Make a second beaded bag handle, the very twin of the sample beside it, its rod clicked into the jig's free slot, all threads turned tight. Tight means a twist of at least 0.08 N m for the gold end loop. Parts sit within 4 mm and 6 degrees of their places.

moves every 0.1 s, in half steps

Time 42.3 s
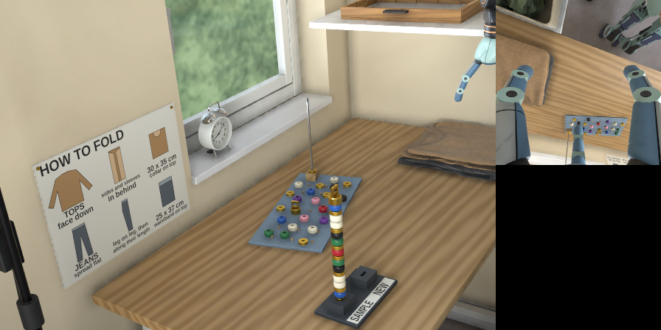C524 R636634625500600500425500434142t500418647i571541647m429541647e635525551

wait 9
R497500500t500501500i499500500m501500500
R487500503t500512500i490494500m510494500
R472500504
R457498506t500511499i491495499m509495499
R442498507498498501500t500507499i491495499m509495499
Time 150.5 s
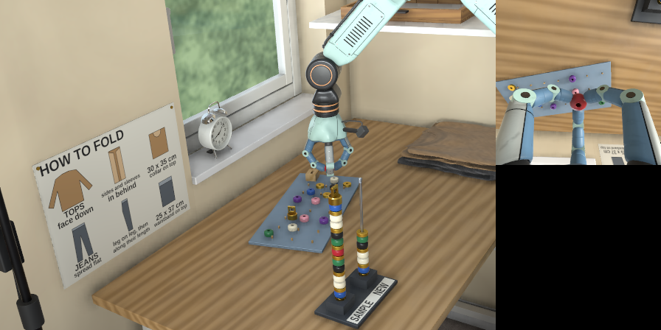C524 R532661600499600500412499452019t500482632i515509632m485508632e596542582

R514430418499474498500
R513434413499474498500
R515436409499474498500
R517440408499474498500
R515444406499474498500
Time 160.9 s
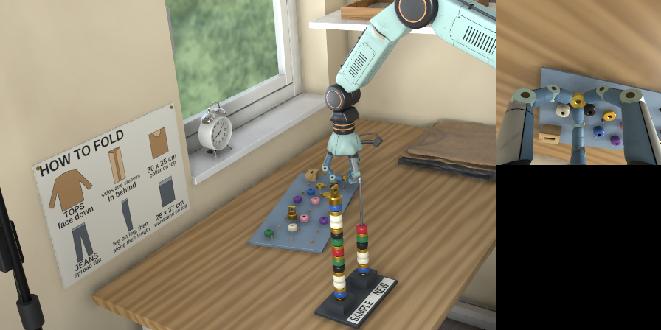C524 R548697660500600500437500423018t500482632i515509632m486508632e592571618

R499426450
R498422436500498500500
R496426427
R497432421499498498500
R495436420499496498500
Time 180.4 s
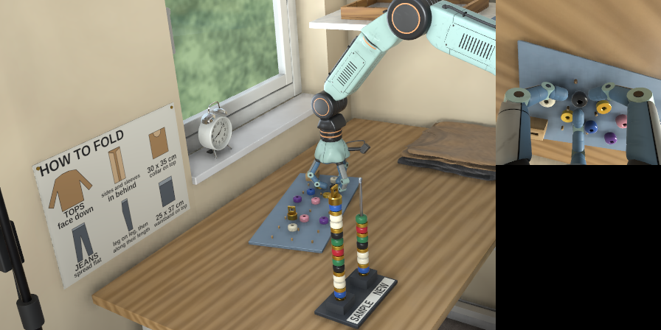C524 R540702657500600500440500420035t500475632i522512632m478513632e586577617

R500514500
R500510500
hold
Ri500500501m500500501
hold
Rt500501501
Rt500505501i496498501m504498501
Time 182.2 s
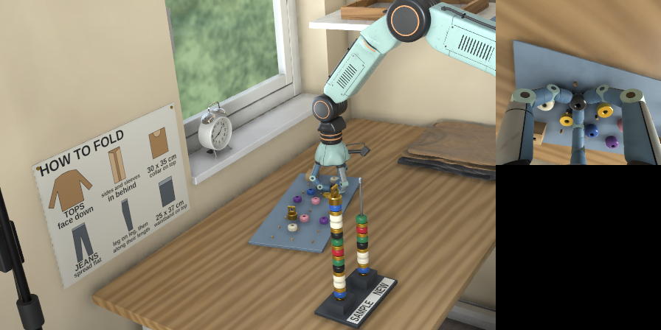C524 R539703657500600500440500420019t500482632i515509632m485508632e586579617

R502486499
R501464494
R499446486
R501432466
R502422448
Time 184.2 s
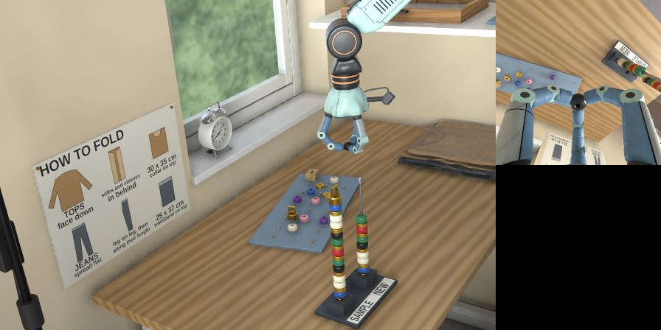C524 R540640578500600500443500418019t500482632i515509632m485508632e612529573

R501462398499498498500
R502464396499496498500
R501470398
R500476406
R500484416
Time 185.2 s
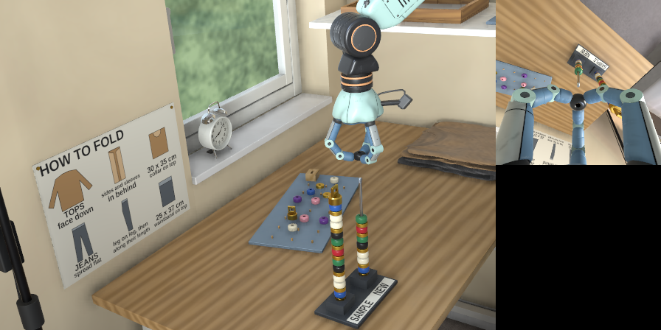C524 R541631542500600500445500417019t500482632i515509632m485508632e615527562

hold
R500526500
R500548500
R497544500t500503499i495496497
R499526498
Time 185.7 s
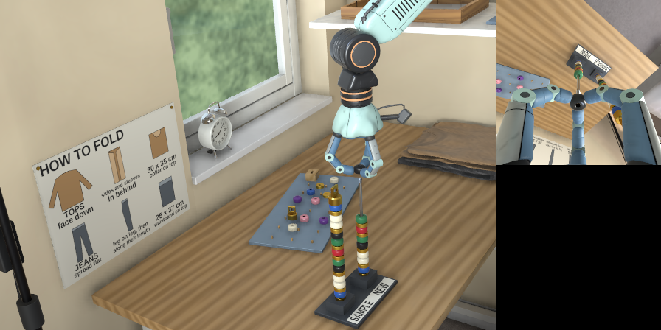C524 R540639542500600500445500417019t500482632i515508632m485508632e612529561

R502516499
R500514500
R500514500
R500516500
R500524500
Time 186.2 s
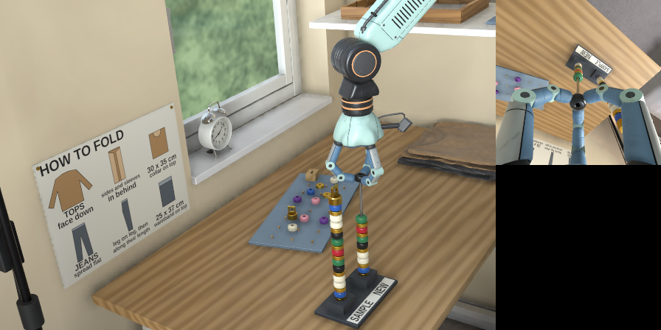C524 R540643542500600500445500417019t500482632i515508632m485508632e610530561

R501530502
R500538500
R500542500
R500536500
R500524500
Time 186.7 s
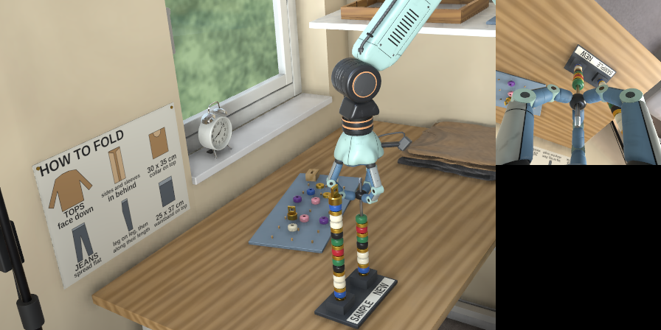C524 R540653542500600500445500417019t500482632i515508632m485508632e604533560

R501514502
hold
R500500500
hold
Rt500502499i496498498m503498499
R500498500t500501500i498499500m501499500
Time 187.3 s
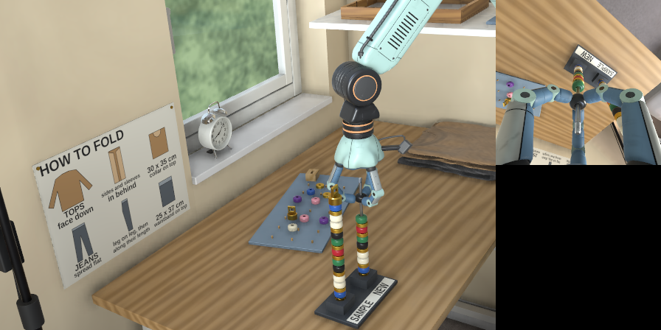C524 R541654542500600500445500417019t500482632i515508632m485508632e603533559

R500492500t500499500i501500500m499501500
R500482500t500497500i503501500m498502500
R500470500t500495500i505502499m496503499
R501452502t500493501i506504500m494503500
R500436503t500496500
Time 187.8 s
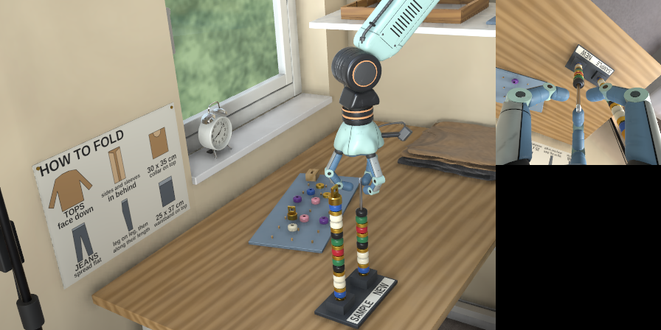C524 R541646543500600500445500417031t500475633i520511632m480511632e607531560

R500422513500498500500i502502501m497502501
R498416527499496498500
R495432555499496498500
R492458580502496499500
R491486596502496499500
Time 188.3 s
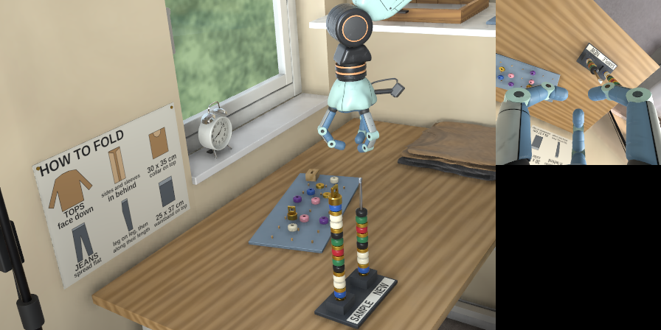C524 R540629557500600500448500415034t500475632i521512633m478513633e617526565

R491512599500494500500
R491530599500494500500
R491540596502494499500
R492544593503496500500
R491548591501496502500
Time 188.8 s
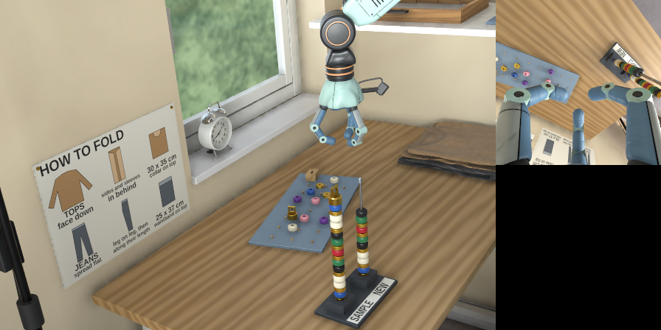C524 R538637580500600499451499413034t500475632i521512633m478513633e612529573

R492552590501496502500
R492556587503496500500
R493558585503494500500
R493560585
R492560583501496502500
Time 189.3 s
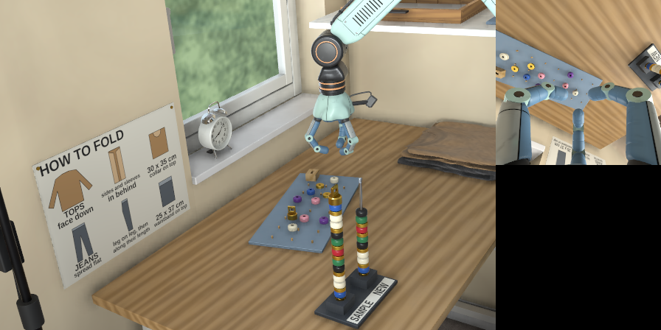C524 R536653607500600499456499410034t500475632i521512633m478513633e602537583

R493562582501494502500
R493564582501494502500
R492564580503496500500
R493568579502496499500
R492570577500494500500
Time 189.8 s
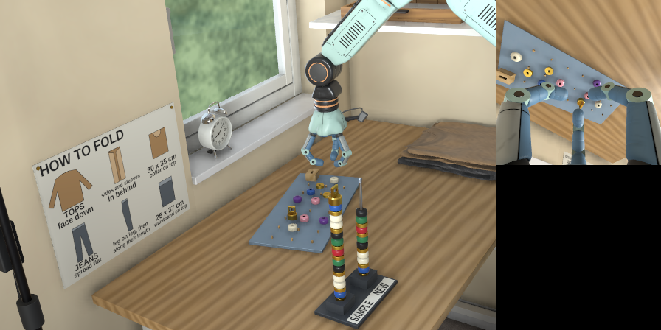C524 R535671629501600499460499408034t500475632i521512633m478513633e593550596

R491570576501494502500
R493570572
R494564561501498502500
R496556549501498502500
R496546534
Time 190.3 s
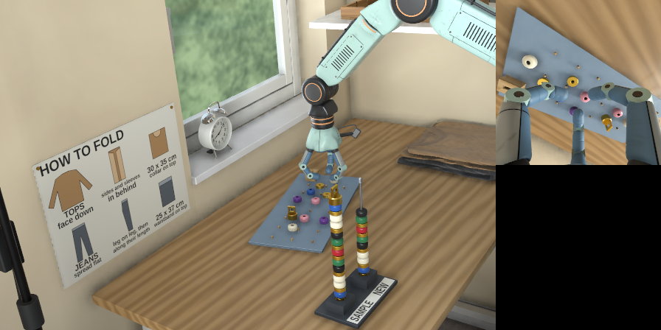C524 R533688646500600499463499407034t500475632i521512633m478513633e586566608

R498534520
R497520510
R500508503
hold
hold
hold
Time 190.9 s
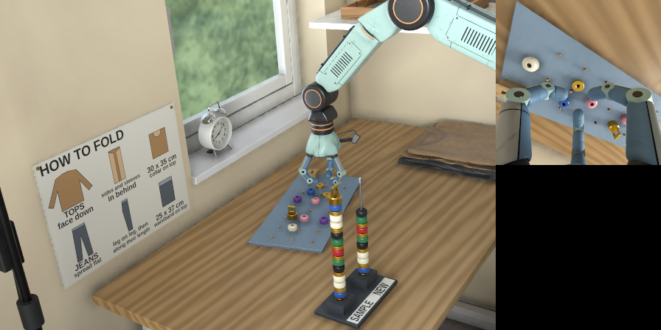C524 R533692648500600500463500407034t500475632i521512633m478513633e585570610

R500518500
R500536500
R500542500
R500538500
R500530500
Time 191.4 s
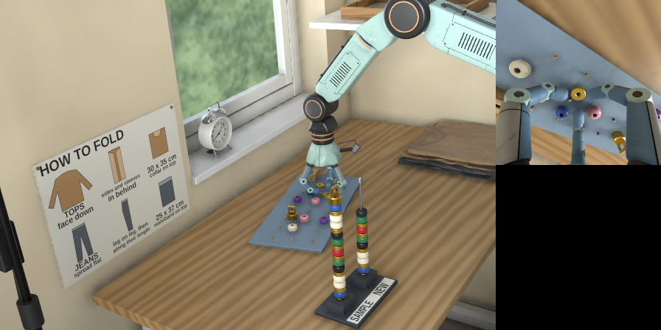C524 R533700648500600500463500407034t500475632i521512633m478513633e583576612

R500520500
R500514500
R500510500
hold
Ri500501500
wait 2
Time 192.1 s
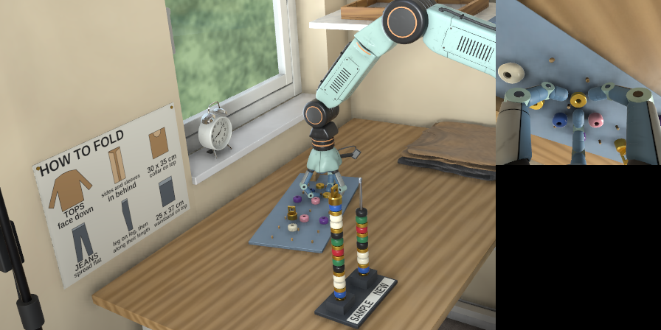C524 R533703648500600500463500407034t500475632i522512632m479513632e582578612

R500504500t500505501i496498501m504498501
Ri496498500
Rt500505500
Rt500504500i495498500m504497500
Ri496498500m504497500
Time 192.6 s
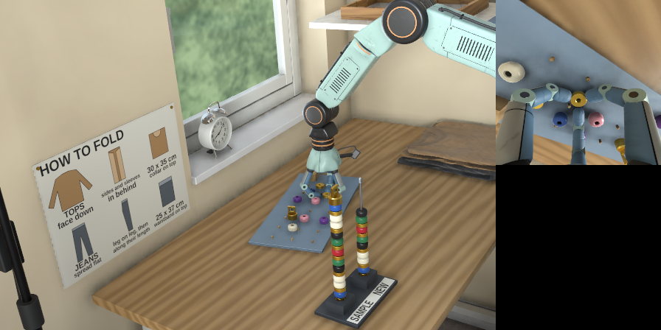C524 R533703648500600500463500407026t500480633i518510632m481511633e582578612

Rt500503500i496498500m504497500
Rt500503500i496497500m504497500
Rt500499500i500499500m504497500
Rt500499500i500499500m501500500
Rt500502499i497498498m503499498
Rt500504498i494497497m505498497
Ri494497497
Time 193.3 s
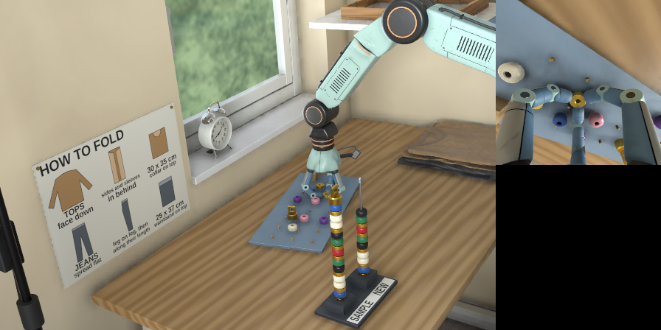C524 R533703648500600500463500407020t500481632i515509632m485509632e582578612

Rt500504498m505497497
R500496500
R502486499
R502466496
R501450489
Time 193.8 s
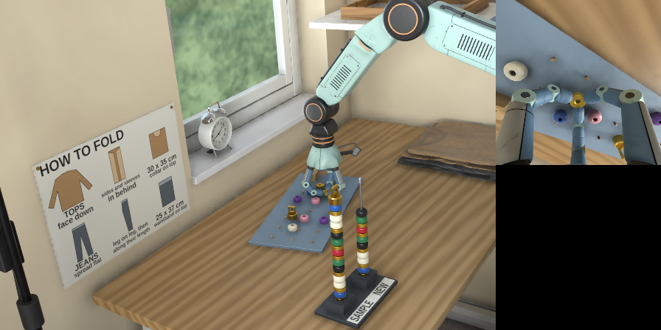C524 R533700647500600500463500407018t500482632i514509632m486508632e583575611

R502432473
R504422456
R505420442500504500500
R506424434499506498500
R506426427499506498500
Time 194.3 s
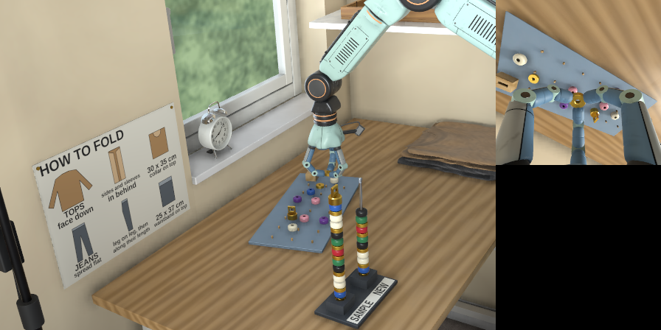C524 R534680635499600500461500408018t500482632i514509632m486508632e589558602

R507428421i496496497m504497498
R508432420499504498500
R507436418499506498500
R506438417499506498500
R507440415499506498500
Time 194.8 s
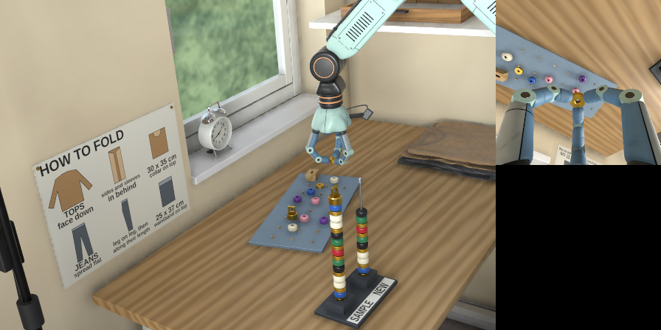C524 R536661613500600500456500410018t500482632i514508632m486508632e597542588

R509444414499506498500
R508446413499506498500
R508448410499506498500
R507448408
R507450408498504501500
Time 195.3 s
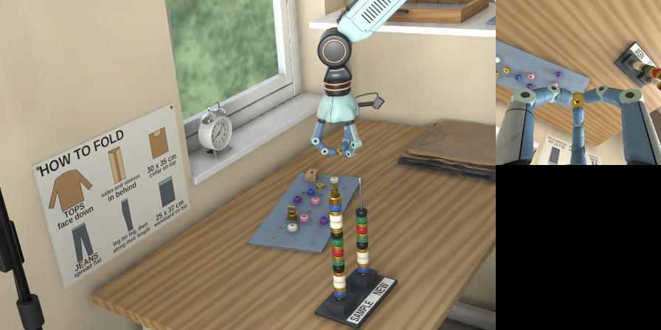C524 R537646588500600501452501412018t500482632i514508632m486508632e607532576

R507456408498506501500
R507458405499506498500
R509460404499506498500
R507466403499506498500
R509470404497504500500
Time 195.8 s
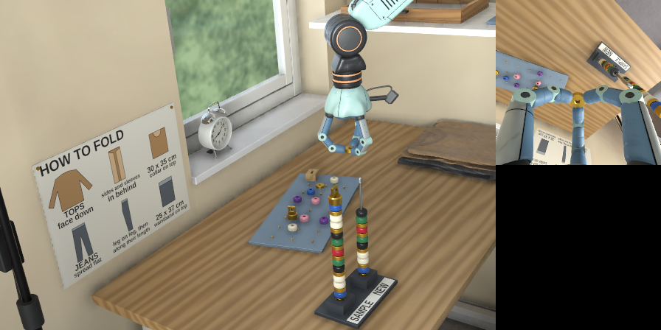C524 R539635562500600501447501415018t500482632i514508632m486508632e614527567

R506478411497504500500
R507484421
R505492438
R502496458
R501500479
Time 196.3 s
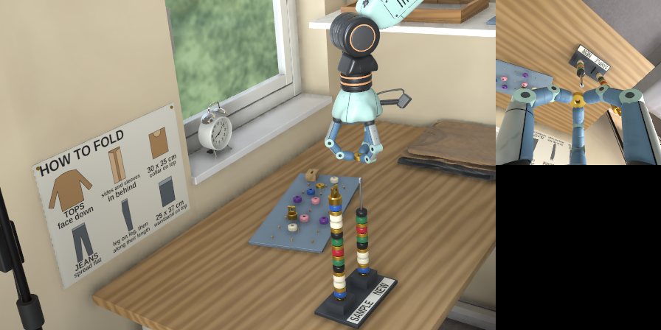C524 R541631543500600500445500416018t500482632i514508632m486508632e615527562

hold
hold
R500500500
R500504500
R499524498
